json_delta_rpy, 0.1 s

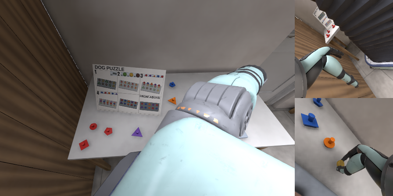R -66 -762 792, 0 0 -100, 65 -76 0, 9, tips 12 24 104, 13 53 105, 6 37 57. L 67 329 815, 0 0 -100, -62 79 0, 81, tips 13 10 103, 18 -89 104, 3 -90 105. Base. Head -55 52. Camera 47 -64 1475, 33 -50 -80, -82 -57 2

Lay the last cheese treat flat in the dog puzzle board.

{"right": {"position": {"x": -12.4, "y": 10.4, "z": 11.3}, "rotation": {"roll": 0.0, "pitch": 0.0, "yaw": 3.2}, "grip": 0.00}}
